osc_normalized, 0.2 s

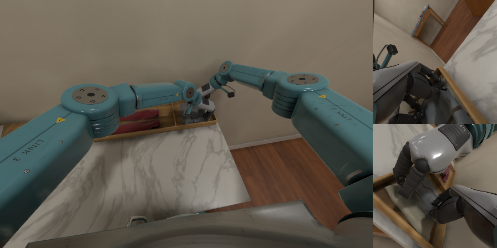R 638 -149 881, 22 1 -98, -4 100 0, 0, tips 16 47 121, 22 59 125, 3 53 123. L 546 -152 880, 22 0 -97, -4 100 0, 0, tips 13 -46 122, 28 -51 124, 3 -57 125. Base. Camera 141 -9 1358, 60 -8 -79, -13 -99 0

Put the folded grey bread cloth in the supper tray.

[0.000, -0.009, -0.018, 0.000, 0.000, 0.000, 1.00, 0.000, 0.000, 0.000, 0.000, 0.000, 0.000, 0.000, 0.000, 0.000, -0.001, -0.019, -0.017, 0.000, 0.000, 0.000, 1.00, 0.000, 0.000, 0.000, 0.000, 0.000, 0.000, 0.000, 0.000, 0.000, 0.000, 0.000, 0.000]
